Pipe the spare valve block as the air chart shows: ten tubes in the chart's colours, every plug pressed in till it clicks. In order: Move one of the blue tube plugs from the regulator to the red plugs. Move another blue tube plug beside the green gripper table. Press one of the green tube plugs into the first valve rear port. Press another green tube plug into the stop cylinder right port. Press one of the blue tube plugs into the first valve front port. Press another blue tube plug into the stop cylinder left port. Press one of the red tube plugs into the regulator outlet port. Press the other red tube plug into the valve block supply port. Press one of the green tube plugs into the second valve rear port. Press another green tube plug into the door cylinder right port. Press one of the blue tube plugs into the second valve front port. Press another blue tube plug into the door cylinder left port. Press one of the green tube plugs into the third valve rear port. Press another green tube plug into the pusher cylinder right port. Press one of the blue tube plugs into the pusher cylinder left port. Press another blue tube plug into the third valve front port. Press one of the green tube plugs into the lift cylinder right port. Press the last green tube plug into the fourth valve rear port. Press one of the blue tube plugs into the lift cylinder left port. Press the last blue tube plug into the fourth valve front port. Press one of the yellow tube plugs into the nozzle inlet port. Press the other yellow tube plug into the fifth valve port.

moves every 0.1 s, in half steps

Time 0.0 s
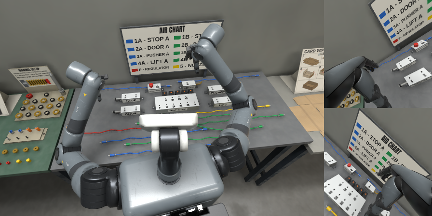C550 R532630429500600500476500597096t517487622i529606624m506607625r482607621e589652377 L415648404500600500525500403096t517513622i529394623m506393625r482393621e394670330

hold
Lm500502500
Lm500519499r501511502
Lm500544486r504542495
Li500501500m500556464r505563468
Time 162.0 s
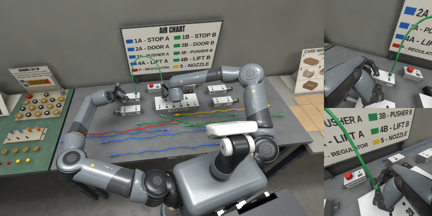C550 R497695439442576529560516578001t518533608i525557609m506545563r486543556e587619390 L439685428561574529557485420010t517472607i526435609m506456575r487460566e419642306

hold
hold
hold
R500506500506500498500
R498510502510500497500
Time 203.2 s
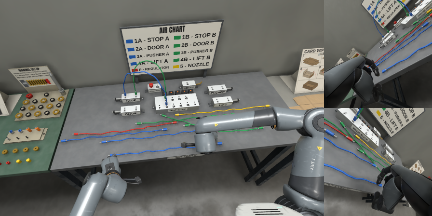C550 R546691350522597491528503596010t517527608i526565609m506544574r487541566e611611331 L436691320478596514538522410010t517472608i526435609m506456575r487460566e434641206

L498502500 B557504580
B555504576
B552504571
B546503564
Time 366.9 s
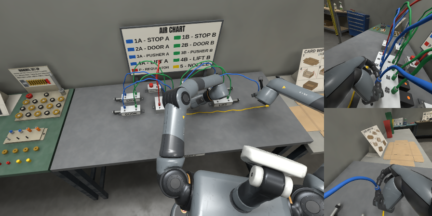C550 R632685426479574564598516513002t517533608i525557609m506545563r486543556e660622320 L532696429467569565581486556002t518467608i525443608m506454563r486457555e511624363

L502506500
L498504498
L498506498
L500506500
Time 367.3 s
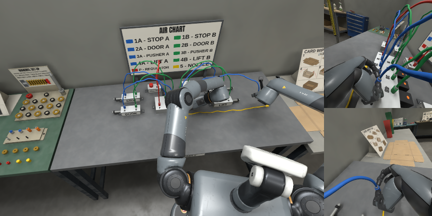C550 R632685426479574564598516513002t517533608i525557609m506545563r486543556e660622320 L532697429465566566582487556002t518467608i525443608m506454563r486457555e512625363

L502506500
L502508498
L502510496t502489495i499511492r500501501
L502508498500500500500t502486494i499513491
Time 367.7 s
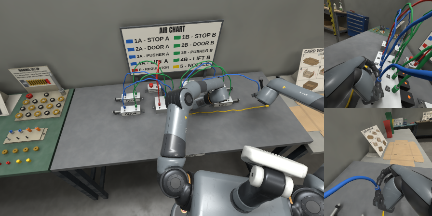C550 R632685426479574564598516514002t517533608i525557609m506545563r486543556e660622320 L532698428465566566582487556002t518467608i525443608m506454563r486457556e513625363

Lt503484492i499515489
Lt504482491i499517488
Lt504479489i499519486
Lt504477488i498520484
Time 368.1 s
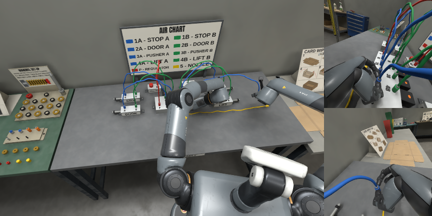C550 R632685426479574564598516513002t517533608i525557609m506545563r486543556e660622320 L532698429465566566582487556002t518467608i525443608m506454563r486457556e513625364

L500504498498500500500
L500506496488500495500
L500510496480498493500
L498514496478498492500
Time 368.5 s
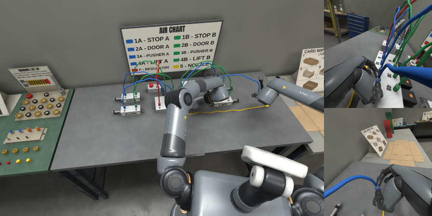C550 R632685426479574564598516513002t517533608i525557609m506545563r486543556e660622320 L532699428466571562581489557001t517467608i525443608m506454563r486457556e512626364

L498518498482500493500
L498522500
L498524502
L498518500496500500500
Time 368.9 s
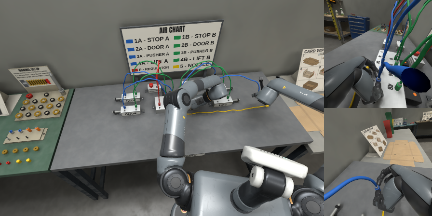C550 R632685426479574564598516513002t517533608i525557609m506545563r486543556e660622320 L532700428469576557581490558002t518467608i525443608m506454563r486457556e511627365

Lt503477486i498520486
hold
L500518500
R500500502
L500516500t502483491i499515491
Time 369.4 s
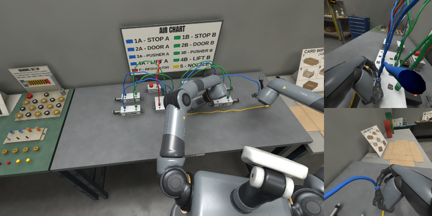C550 R632685426479574564598516514002t517533608i525557609m506545563r486543556e660622320 L532700428468577556581490558002t518467607i525443608m506454563r486457556e511628365

L500508500500500500500t501495498i500505498
L500500500t500501500i500499500
Lt500502500
L500500500t500502500i500498500
Lt500503500i500498500
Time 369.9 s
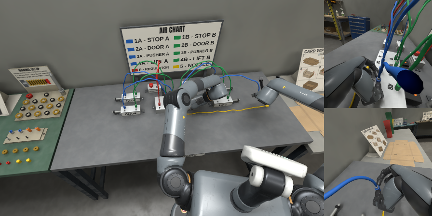C550 R632685426479574564598516513002t517533608i525557609m506545563r486543556e660622320 L532700428468577556581490558005t518469608i525442608m506454563r486457556e511627365

Lt500505501i500496500
L500498496498500498500t500503500
L503492492496500496500t500501500i500496500m500501505r500501504
L507484484494500494500m500502507r500501505
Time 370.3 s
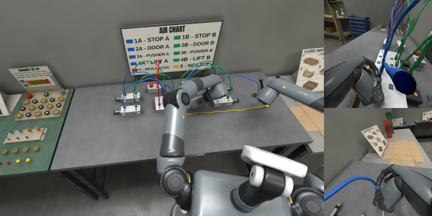C550 R632685426479574564598516513002t517533608i525557609m506545563r486543556e660622320 L532699427470578555581490558010t518473608i525438608m506455564r487458557e510627364

L510478477495500492500i500498501m500502507r500500506
R498500500 L510466469497500492500m500500507r500501506
R496500500 L507458462502500494500m500500505r500501505
R488500497 L493456457508498499500e474454476
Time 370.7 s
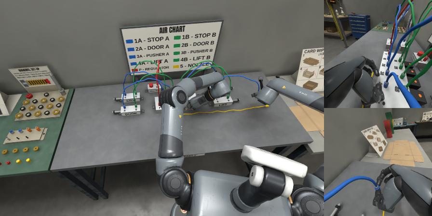C550 R632685426479574564598516513002t517533608i525557609m506545563r486543556e660622320 L535694422474580553580487558010t518472608i526436609m506456572r487459564e506621362

R478498496 L473458454512498501500e466452471
R464498495e481490513 L441468458512500503500m500500501r500500501
R452500495 L413478462510500505500
R442500494 L390486464
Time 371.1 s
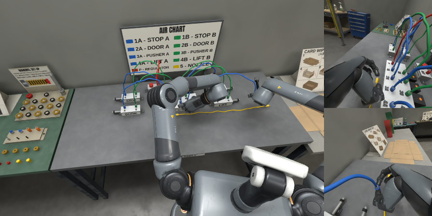C550 R625685425479574564598516513002t517533608i525557609m506545563r486543556e657620322 L524685412473574561580483557010t518472608i526436609m506456575r487459566e494611355

R436500493 L380492467
R432498493 L382496469
R426498493500500498500 L392496472
R420500492 L413496478e431500457
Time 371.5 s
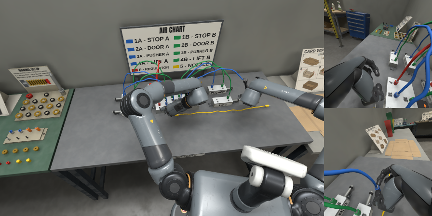C550 R611685424480574564598515513002t517533608i525557609m506545563r486543556e650619328 L499684405473574561580482557010t518472608i526436609m506456575r487459567e472610345

R414502492 L437498483
R410504495 L465500491
R412508502 L484500497
R421514512
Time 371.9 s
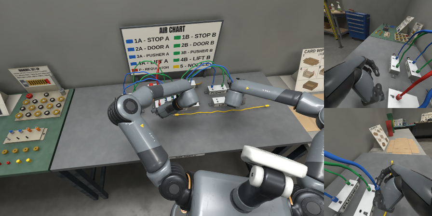C550 R592686423480574564598515513002t517533608i525557609m506545563r486543556e638619336 L490684403473574561580483557010t518472608i526436609m506456575r487459567e465610340

R436522521t503511495i499488492
R455526533t503514494i499486490 L500500500
R471528538t504516493i499484489
R481526535t504518491i499483487
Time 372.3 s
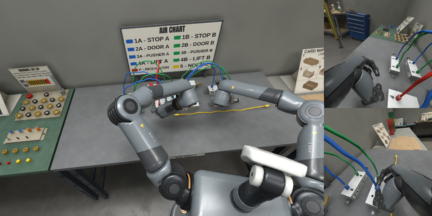C550 R581691429481574564598514513002t517533608i525557609m506545563r486543556e628624343 L490684403472574561580483557010t518472608i526436609m506456575r487459567e465610340

R488518527t505520489i499481485
R495512516t505519490i499482486
R497506508t504515493i499485489m500500499r500500499
R500502504t503510496i499489492m500500498
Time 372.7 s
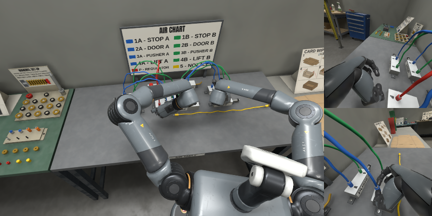C550 R579694434480574564598515513002t517533608i525557609m506545563r486543556e624627345 L490684403472574561580483557010t518472608i526436609m506456575r487459567e465610340

Ri499489493m500500499
R500500500
Rm500500501r500500501
hold
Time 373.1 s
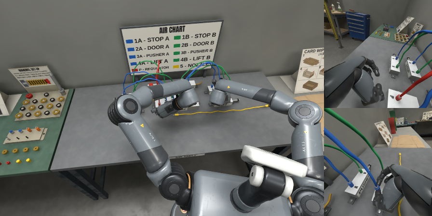C550 R579694434480574564598515513002t517533608i525557609m506545562r486543555e624627345 L490684403472574561580483557010t518472608i526436609m506456575r487459567e465610340

hold
R500506504
R498510506502500500500
R498510504
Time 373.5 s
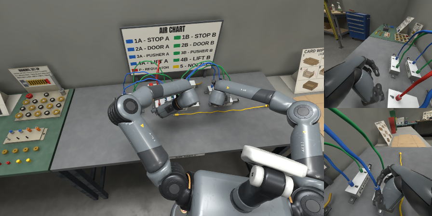C550 R579696435480574565598515514002t517533608i525557609m506545563r486543556e624628345 L490684403472574561580483557010t518472608i526436609m506456575r487459567e465610340

R500506502
R502504500
R502504498e494496500
R500506498
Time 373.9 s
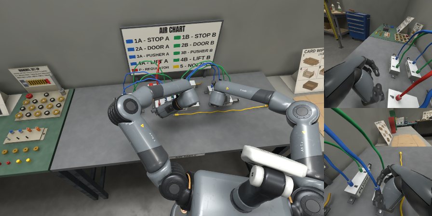C550 R579697435480574565598515513002t517533608i525557609m506545563r486543556e623628346 L490684403472574561580483557010t518472608i526436609m506456575r487459567e465610340

R498506500
R498510498
R500510496t503512495i499487491
R500510496t503515493i499485489
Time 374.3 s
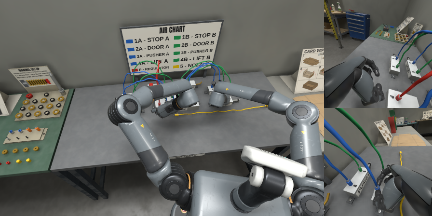C550 R579698435480573565598515513002t517533608i525557609m506545563r486543556e623628346 L490684403472574561580483557010t518472608i526436609m506456575r487459567e465610340

Rt504517492i499483488
Rt504519490i499482486
Rt504521488i498480484
Rt505522488i499479483
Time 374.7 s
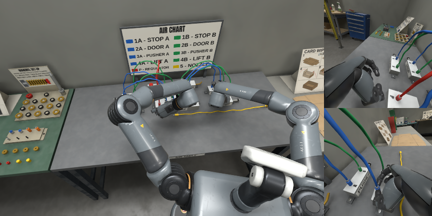C550 R579698435480573565598515513002t517533608i525557609m506545563r486543556e623628346 L490684403472574561580483557010t518472608i526436609m506456575r487459567e465610340

R498506498496500498500
R500508496488500495500
R500512494480500493500
R500516496478500492500
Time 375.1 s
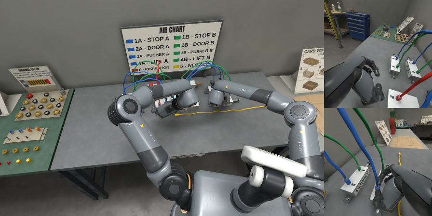C550 R580698434483578560598512512002t517533608i525557608m506545563r486543556e622629346 L490684403472574561580483557010t518472608i526436609m506456575r487459567e465610340

R500520498482500495500
R500524500488500495500
R498524502
R500520500
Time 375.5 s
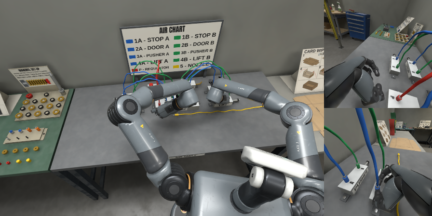C550 R580700434486583554599510511002t519533608i525557608m506545563r486543556e620631347 L490684402472574561580483557010t518472608i526436609m506456575r487459567e465610340

R500520500
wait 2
R500510500498500500500t501512495i499489493
R500502500t500501500i500499500
R500500500500500500500t500499500i500501500
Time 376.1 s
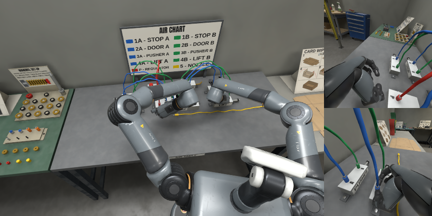C550 R580700434486583554599510511002t518532608i525557608m506545563r486543556e620631347 L490684403472574561580483557010t518472608i526436609m506456575r487459567e465610340

Rt500498500i500502500
Rt500497500i500502500
Rt500497500i500503500
R500498498t500496500i500504500
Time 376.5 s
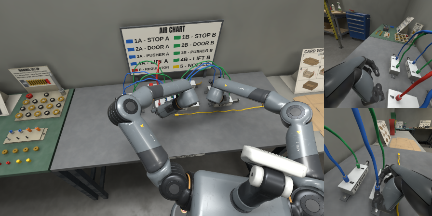C550 R580700434485583554599510511007t518529608i525560608m506545563r486543556e620630347 L490684403472574561580483557010t518472608i526436609m506456575r487459567e465610340

R503494492t500498500i500504500m500499503r500499503
R505484484498500502500i500503501m500500506r500499505
R508478478t499501500i500502501m500500506r500499505
R510470469502500502500m500500506r500499505
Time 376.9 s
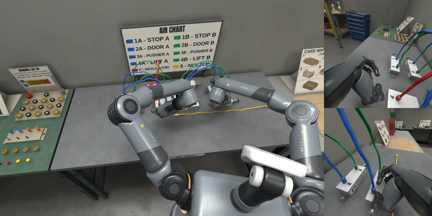C550 R581697430485583553599511511010t518528608i525564609m506545569r487542561e622628346 L490684403472574561580483557010t518472608i526436609m506456575r487459567e465610340

R513462459506500504500i500501500m500500505r500499505 Li500499500
R516454449512498505500m500499505r500499504
R520454443512498503500r500499503 L502500498498504502500t500501500i500498500
R528464446508494499500 L508502499490510505500
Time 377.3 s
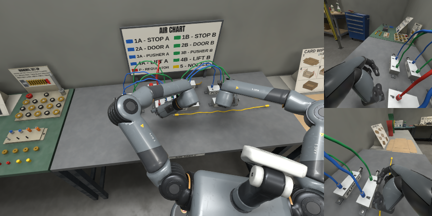C550 R585687419482578560598513514009t517528608i526564609m506544574r487541566e632619339 L490684403473575560582485556011t518473608i526434609m506456575r487459567e465610340

R535476454501490490500m500500501 L514504499483518509500t499503500i500498500
R546492473491484481500 L518506499475526512500t500503500i500497500
R553502492482480475500 L522506500469532516500
R556508504478478468500 L526508500462536519500t500504500i500496500
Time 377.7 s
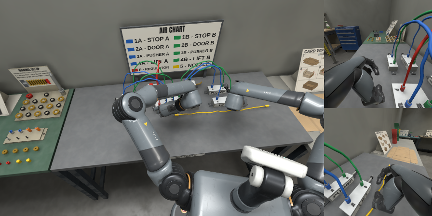C550 R595686414487585551597500526009t517528608i526564609m506544575r487541566e640615332 L495685402476583550592503539015t517476608i526431609m506456575r487459567e468609342

R558510508478476466500 L528508500461540519500t500503500i500498500
R559512512478476466500 L528508500461540519500t500506500i501495500e533490512
R557510512478476466500 L528508500462540519500t500502500i500498500
R559510512476476466500 L530508500461540519500t500506500i501494500
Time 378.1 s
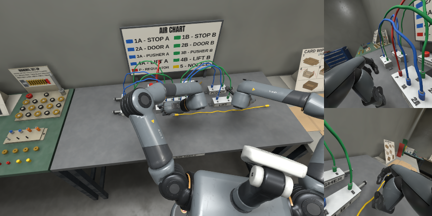C550 R608688416502594535588482545009t517528608i526564609m506544575r487541566e643615330 L501687402475592531597524506022t517480608i526427609m506456575r487459567e475607345

R559510512476476466500 L530508500461540519500t500502500i500498500
R557512512478476466500e502496496 L528508500461542519500t500507502i501494502
R557512512478476466500 L528508500461542519500t500502500i500498499
R557510512478476466500 L528508500462540519500t500506505i500493506
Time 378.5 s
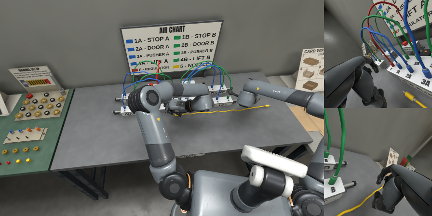C550 R621691419521596521572470563009t517528608i526564609m506544575r487541566e644615330 L507689401467594511588535468029t517485608i527422610m506456575r487459567e481607347

R557512512478476466500 L530508502462540519500i500496504
R557512512478474466500 L532510502461540519500t500506508i500493508
R557512512478474466500 L530510502461540519500t500503503i500498502
R557512512478476466500 L530508500461540519500t500506507i500495507
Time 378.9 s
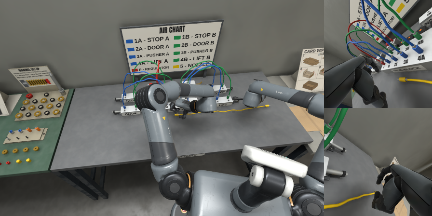C550 R635693421542590511550467580009t517528608i526564609m506544575r487541566e645616329 L513691401455589496568532434038t517491615i527416617m506456575r487459567e487607350

R557512512478476466500 L530508500461542519500t500502503i500498503
R557512510478476466500 L530510500461542519500t500505506i500497506
R557512512478476466500 L530510502461540519500t500502503i500499502e528500506
R555512512478476466500e512514501 L532510502462538519500t500507504i500494504
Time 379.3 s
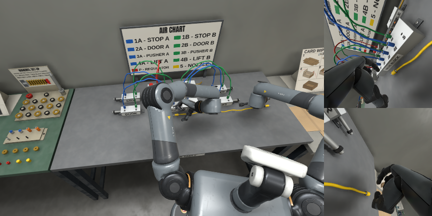C550 R646695423560580507529471591009t517528608i526564609m506544575r487541566e646617330 L518693401441580488543519412045t517496621i527412623m506456575r487459567e493607352

R551512512478476468500e516518499 L530508500465538517500t500501502i500498502
R547510509482480473500 L526508500467534516500t500505501i500494501
R538506507486484477500 L520506499473526512500t500501500i500500501
R522504504491488485500 L512504501483518507500t500505500i500496500
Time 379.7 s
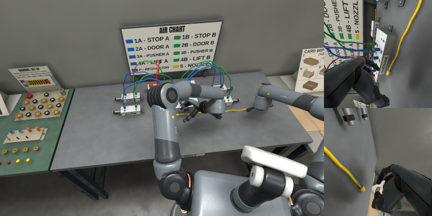C550 R658697426575566507508481598009t517528608i526564609m506544575r487541566e648620330 L524694401428568486517498402052t517500623i528406625m506456575r487459567e497608353

R510502503494494494500e512510499 L506502500492510503500
R506500500498498496500e516512497 L504502498496506502500
R506500500e512510497 L504500498498502502500
hold
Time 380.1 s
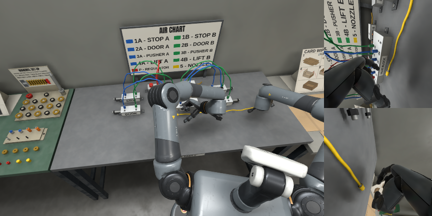C550 R659697426576564507506482598009t517528608i526564609m506544575r487541566e650622330 L525694401426566487514495401057t517504623i528404625m506456575r487459567e497608353

L498500500
hold
hold
L500510502
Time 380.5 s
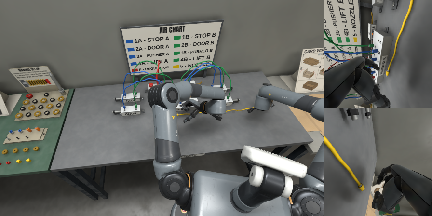C550 R659697426576564507506482598009t517528608i526564609m506544575r487541566e650622329 L524694401426566487514496401057t517504623i528404625m506456575r487459567e497608353

L498522506498502500500
L495536510
L493542510
L496538504
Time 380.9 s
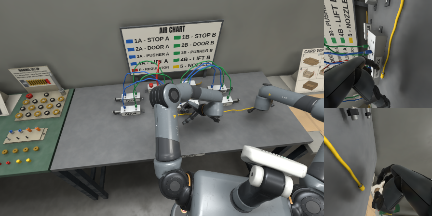C550 R659697426576564507506482598009t517528608i526564609m506544575r487541566e650622329 L523702403426566486513495401057t517504623i528404625m506456575r487459567e499612356

L498528496t500499500
L501516486
L502506476
R500500500 L504500468t500495501i500505501m500500499r500500499
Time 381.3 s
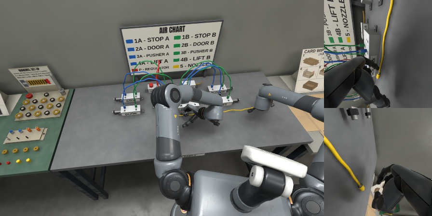C550 R659697426576564507506482598009t517528608i526564609m506544575r487541566e650622329 L524705399426566487513495401056t517503623i528404625m506456575r487459567e500613357

L505500464t500497500i500502500m500499500r500501500
L505498462t500495501i500504501m500499500
L503494464t500485501i499514501m500500498r500500498
L500482478502500500500t500498499i500503500m500501500r500499500
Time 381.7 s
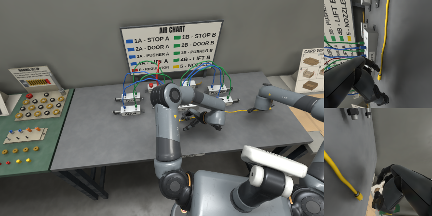C550 R659698426576564507506482598009t517528608i526564609m506544575r487541566e650622330 L525704392426566487513495401041t517493625i527414626m506456574r487460565e499611356

L494472496504498502500t500497494i500505492r500500501
L479470518516490503500t500496485i500504486m500500501
L463474533528484506500t501492485i500508484
L464484531526486506500t500491489i499509490
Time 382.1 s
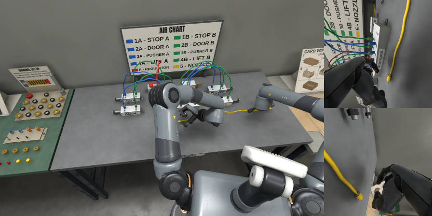C550 R659697426576564507506482598009t517528608i526564609m506544575r487541566e650622330 L519699396425566490520509403031t517486610i527421611m506456575r487460567e498609354

L472492524520490503500t500490495i499510496
L483496513512494501500t500490498i499511499
L489496507508496503500t500491499i500503499
Lt501493498i500506497m500500498r500499498
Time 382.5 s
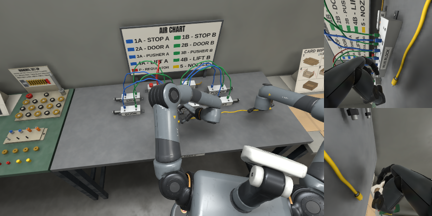C550 R659697426576564507506482598009t517528608i526564609m506544575r487541566e650622330 L516698399425565493525518405015t517475607i526431609m506456575r487460567e498609354

Lt500504500i500502500m500500501r500499500
Lt500502501i500504501m500500501
Lt500501501r500500501
Lt500497500
